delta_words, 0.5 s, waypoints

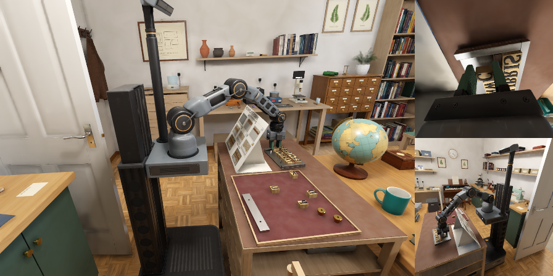R 397 523 1116, 0 100 -1, 99 0 16, 33. Base. Camera 574, -1 38 93, 100 3 0

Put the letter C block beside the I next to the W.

R right 7 down 13 near 6 tipaway 0 close 6 B500500500
